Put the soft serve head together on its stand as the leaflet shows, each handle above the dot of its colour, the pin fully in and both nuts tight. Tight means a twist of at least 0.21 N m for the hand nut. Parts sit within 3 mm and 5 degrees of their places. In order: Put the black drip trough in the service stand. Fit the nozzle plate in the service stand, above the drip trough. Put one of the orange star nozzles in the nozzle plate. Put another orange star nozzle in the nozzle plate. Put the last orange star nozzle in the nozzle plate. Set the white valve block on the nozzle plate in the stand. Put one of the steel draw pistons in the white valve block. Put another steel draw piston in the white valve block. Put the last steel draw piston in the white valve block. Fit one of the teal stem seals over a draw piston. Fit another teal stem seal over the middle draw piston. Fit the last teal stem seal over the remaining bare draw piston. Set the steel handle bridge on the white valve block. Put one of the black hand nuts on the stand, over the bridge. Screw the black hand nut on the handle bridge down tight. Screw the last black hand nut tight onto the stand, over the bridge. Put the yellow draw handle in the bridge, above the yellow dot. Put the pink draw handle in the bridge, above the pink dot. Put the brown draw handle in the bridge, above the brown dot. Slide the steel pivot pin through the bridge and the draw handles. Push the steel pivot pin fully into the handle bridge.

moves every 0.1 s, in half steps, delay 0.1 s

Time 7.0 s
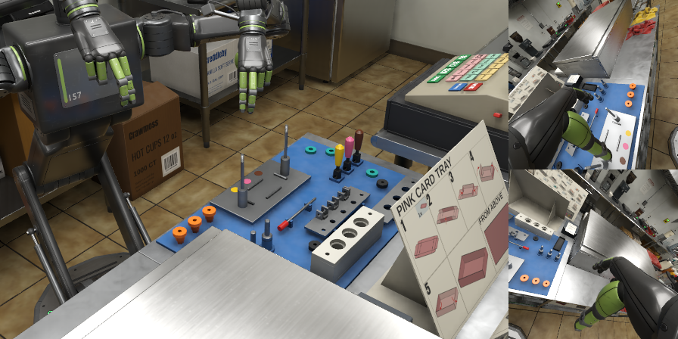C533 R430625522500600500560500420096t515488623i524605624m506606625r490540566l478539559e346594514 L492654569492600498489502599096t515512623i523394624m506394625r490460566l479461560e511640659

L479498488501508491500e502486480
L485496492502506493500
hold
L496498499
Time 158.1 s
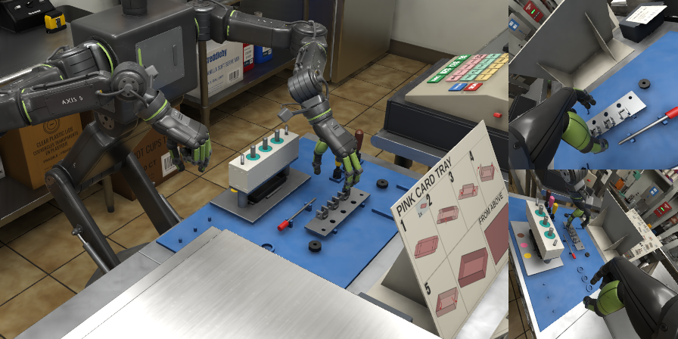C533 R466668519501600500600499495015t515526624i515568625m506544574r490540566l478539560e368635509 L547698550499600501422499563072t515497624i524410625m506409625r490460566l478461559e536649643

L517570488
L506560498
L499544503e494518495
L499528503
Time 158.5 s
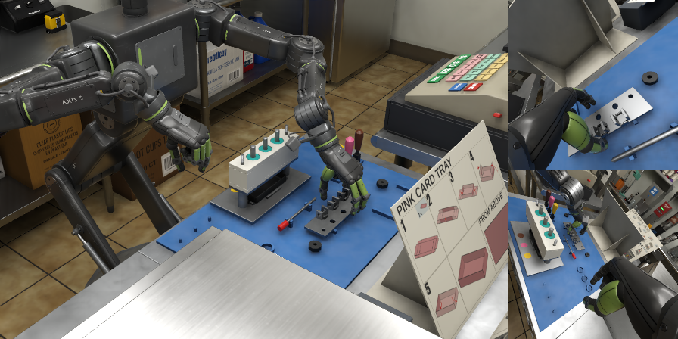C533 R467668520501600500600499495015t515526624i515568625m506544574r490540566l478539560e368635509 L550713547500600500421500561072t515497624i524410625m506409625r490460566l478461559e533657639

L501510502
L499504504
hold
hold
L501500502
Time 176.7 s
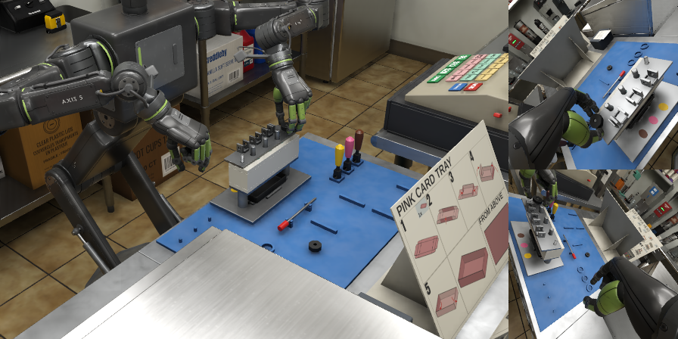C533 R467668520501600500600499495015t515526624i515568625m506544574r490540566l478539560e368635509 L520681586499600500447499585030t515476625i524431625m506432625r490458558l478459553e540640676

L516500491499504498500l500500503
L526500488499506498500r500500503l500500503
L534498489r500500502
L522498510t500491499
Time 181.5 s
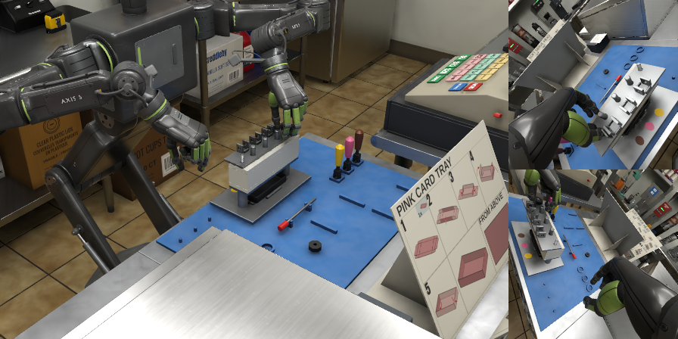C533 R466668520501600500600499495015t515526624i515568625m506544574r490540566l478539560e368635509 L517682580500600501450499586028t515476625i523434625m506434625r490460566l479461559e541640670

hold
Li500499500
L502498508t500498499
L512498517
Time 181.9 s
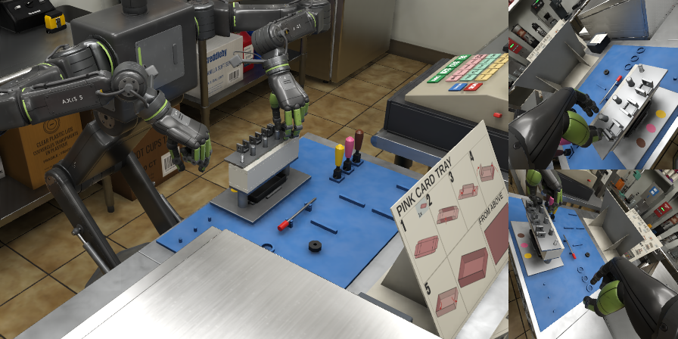C533 R466668520501600500600499495015t515526624i515568625m506544574r490540566l478539560e368635509 L517682580500600500450500586030t515476625i523431626m506431625r490460566l479461559e541640669

L522498523
L529498525
L537498518t493499500
L544498505t490496499
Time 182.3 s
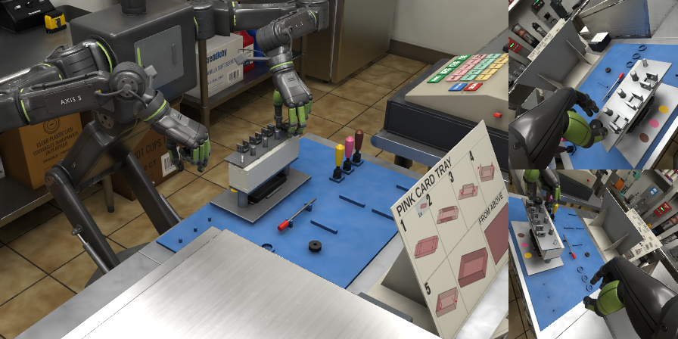C533 R466668519501600501600499495015t515526624i515568625m506544574r490540566l478539560e368635509 L520682584500600500450500587035t522481625i523431626m506431625r490460566l479461559e541641674

L528500514t489490499
L492500542t494487498
L468498546t500494499e497496537
L464496520t503500500e500490506
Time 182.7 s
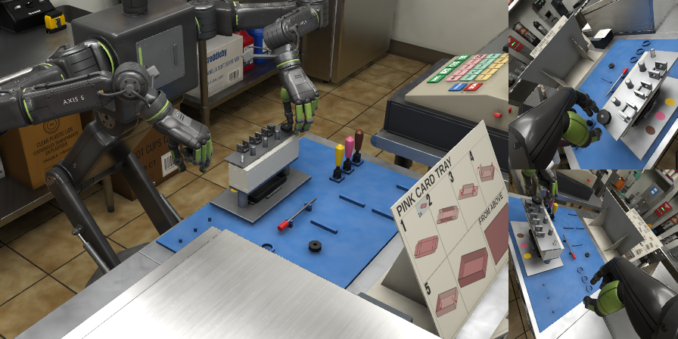C533 R467668519501600501600499495015t515526624i515568625m506544574r490540566l478539560e369635509 L523682589500600500449500586028t511474624i523431626m506431625r490460566l479461560e540642680

L468498497t504503501
L468500491i500507499
L469498493i500510498
L465500496i500511498
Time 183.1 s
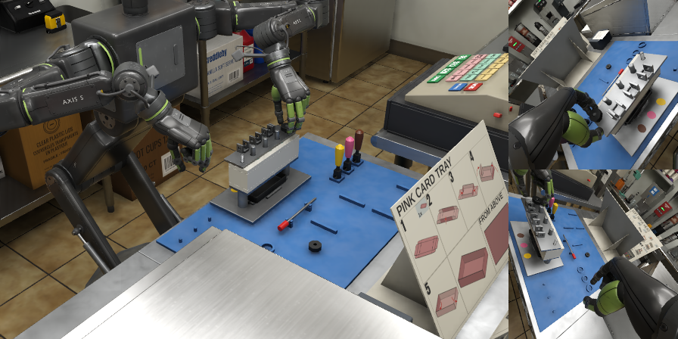C533 R467668519501600501600499495015t515526624i515568625m506544574r490540566l478539560e368635509 L518682589500600500449500586035t515475624i524424626m506426626r490460566l479461560e540640679

L478500484i500511498m501507499
L501500456m501512498
L520500456i500499500m500511498
L525500486i500496501m500503499
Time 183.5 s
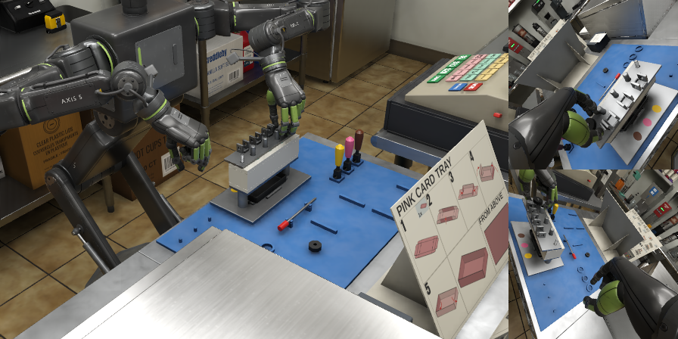C533 R466668520501600500600499495015t515526624i515568625m506544574r490540566l478539560e368635509 L516682582500600500450500586027t515476624i524436624m506432625r490460566l479461560e541640672

L526498515i500496501m500498500
L530498522
L534498517t495496499i500499500
L541498504t492493499i500499500
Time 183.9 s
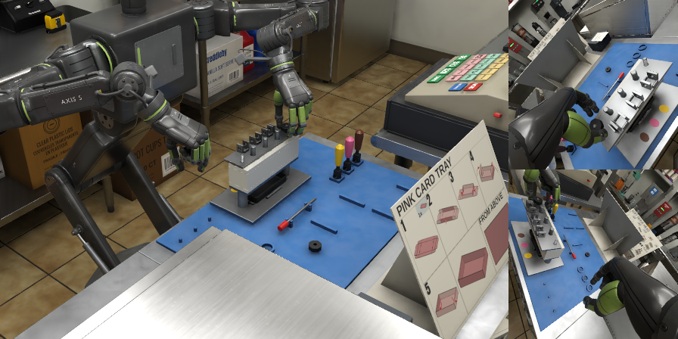C533 R466668520501600500600499495015t515526624i515568625m506544574r490540566l478539560e368635509 L521682584500600500450499586036t520482625i524432625m506431625r490460566l479461560e540641674

L525498513t492489498
L490498543t496487498
L469500547t500493499e496492541
L467498521t502501500e500494506
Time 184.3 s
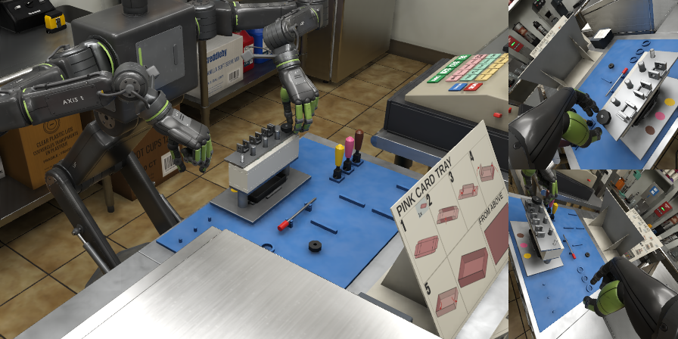C533 R467668519501600501600499495015t515526624i515568625m506544574r490540566l478539560e369635509 L523682589500600500449500586027t512473624i524431625m506431625r490460566l479461560e540642680

L468498497t503503501e502496480
L465500490i500508499
L466500492i500511498
L465498496i499511498
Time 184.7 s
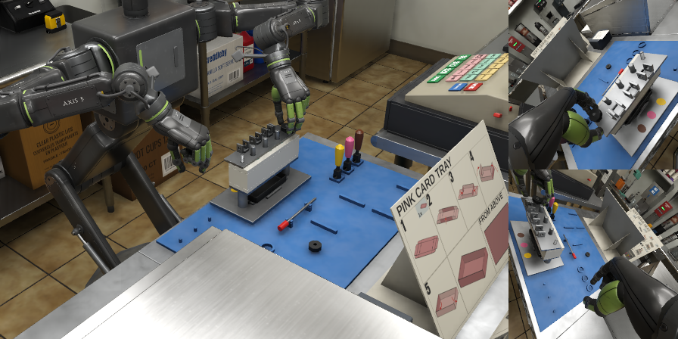C533 R467668519501600501600499495015t515526624i515568625m506544574r490540566l478539560e368636509 L518682589501600500449500586035t515475624i524424626m506426626r490460566l479461560e540640679

L479500486t500501500i499510499m501508499
L503500457i499506499m500512498
L522500456i500499500m500512497
L525500486i500496501m500503499
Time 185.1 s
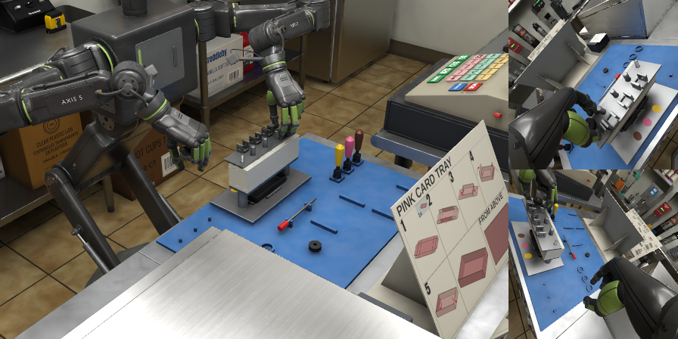C533 R466668520501600500600499495015t515526624i515568625m506544574r490540566l478539560e368636509 L516682582500600500450500586027t515476624i523436624m506432625r490460566l479461560e540640672

L525500513i500495501m500498500
L528498523t498497500
L535498518t495495499
L542498506t493493499
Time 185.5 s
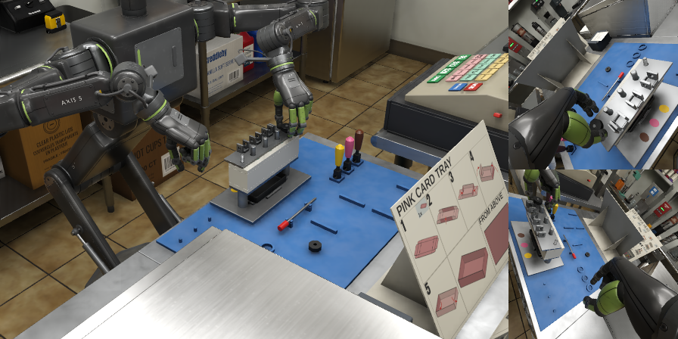C533 R466668520501600500600499495015t515526624i515568625m506544574r490540566l478539560e369636509 L521682584500600501450499586036t520482625i523431625m506431625r490460566l479461560e540641674

L525498513t492489498
L490498541t496488498
L468498546t500494499
L467496521t502501500e500492506
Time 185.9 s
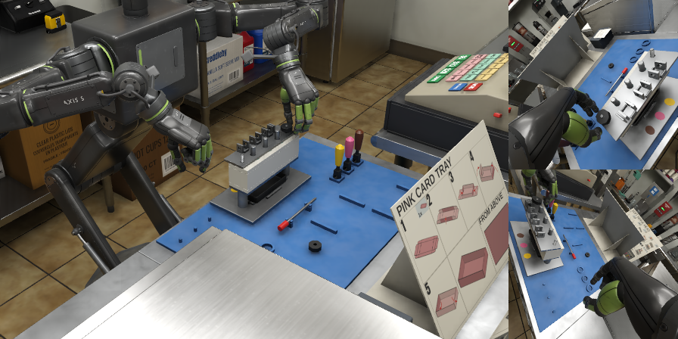C533 R467668519501600501600499495015t515526624i515568625m506544574r490540566l478539560e369636509 L523682589500600500449500586027t512473624i523430625m506431625r490460566l479461560e540642680

L468498497t503503501
L467500489i500508499
L467502494i500511499
L466500498i500511498
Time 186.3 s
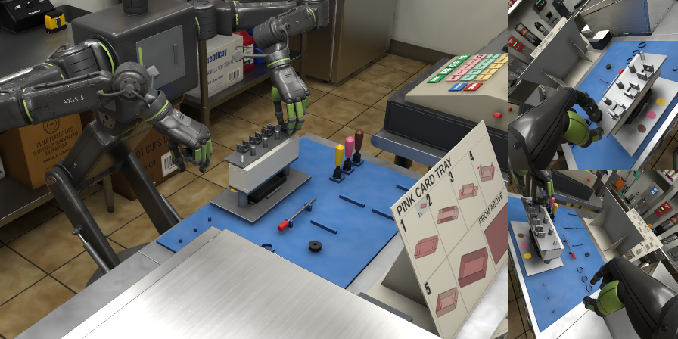C533 R467668519501600501600499495015t515526624i515568625m506544574r490540566l478539560e368635509 L518682589500600500449500586035t515475624i524425626m506426626r490460566l479461560e540640679

L478500484i500510498m501507499
L501500456501502502500i499507499m501512498
L514500452i500500501m500511498
L513500473i500496501m500503499
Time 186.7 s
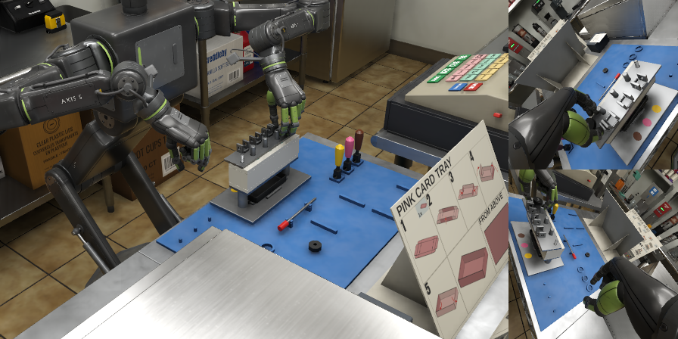C533 R466668520501600500600499495015t515526624i515568625m506544574r490540566l478539560e368635509 L516682582500600500450500586027t515475625i523436625m507432625r490460566l479461560e541641672

Lm500499500
Li500497500m500497501
L499498503
L504498507
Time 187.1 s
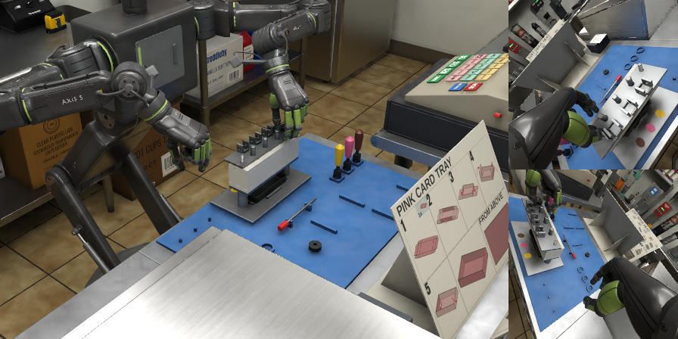C533 R467668520501600500600499495015t515526624i515568625m506544574r490540566l478539560e368635509 L517682580500600500450500586031t515477625i524431625m507431625r490460566l479461560e541641669

L512498517
L520498523t499498499
L528498523
L536500516t494498499
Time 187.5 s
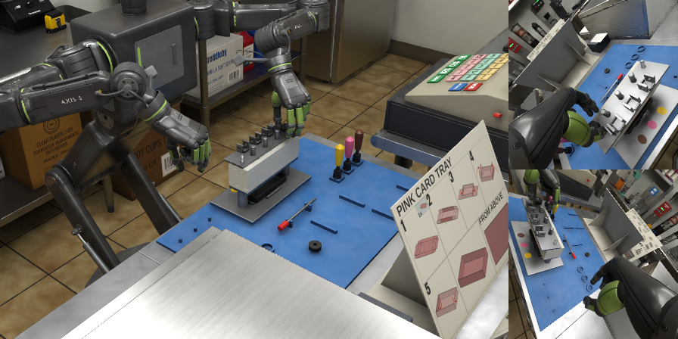C533 R466668519501600501600499495015t515526624i515568625m506544574r490540566l478539560e368635509 L519682583499600500450500587032t521478625i524431625m507431626r490460566l479461560e541641673

L544500505t491495499
L528498514t491490499e498496521
L492498542t495487498e496494541
L468498546t500494499e495494537
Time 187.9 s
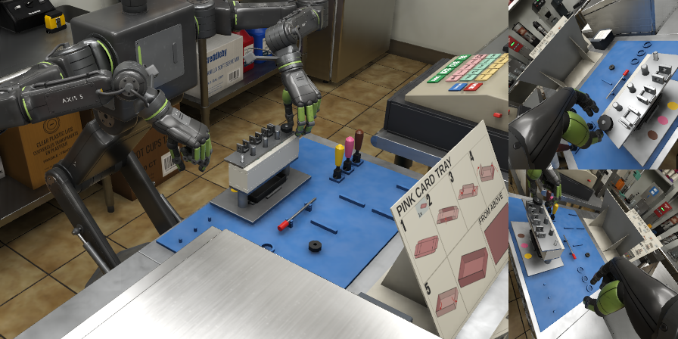C533 R467668520501600501600499495015t515526624i515568625m506544574r490540566l478539560e368634509 L525682586499600500450500586030t512476624i524431625m507431626r490460566l479461560e540642678

L465498521t502501500
L466496498t503503501
L467496489i500508499
L468500491i500512499
